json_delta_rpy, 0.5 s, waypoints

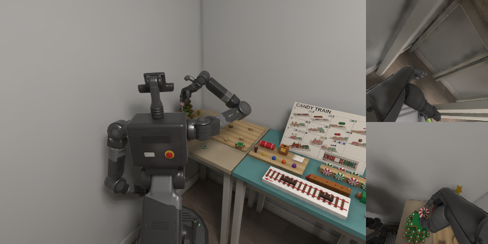R 359 -99 1124, -23 33 -92, 82 57 0, 14, tips 15 25 124, 15 64 125, 7 45 63, -10 42 56, -22 42 51. L 180 0 494, -18 -96 -22, -94 10 33, 96, tips 15 12 123, 21 -106 124, 4 -106 125, -13 -107 122, -28 -104 102. Base. Camera -873 -218 1670, 87 9 -49, 7 -100 -6

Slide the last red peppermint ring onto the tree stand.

{"right": {"position": {"x": -2.1, "y": 1.9, "z": -2.0}, "rotation": {"roll": 0.2, "pitch": 0.3, "yaw": 0.1}, "grip": 0.00, "thumb": {"thumb_x": 1.0, "thumb_y": 6.0, "thumb_z": -1.0}, "index": {"index_x": 1.0, "index_y": -6.0, "index_z": -1.0}, "middle": {"middle_x": 0.0, "middle_y": 0.0, "middle_z": 2.0}, "ring": {"ring_x": 0.1, "ring_y": 0.6, "ring_z": 0.7}, "little": {"little_x": 1.0, "little_y": -1.0, "little_z": 1.0}}, "left": {"position": {"x": 0.8, "y": 0.0, "z": -0.3}, "rotation": {"roll": 0.0, "pitch": -0.1, "yaw": 0.0}}, "base": {"forward": 0.8, "left": -0.1, "turn_left": 0.0}}
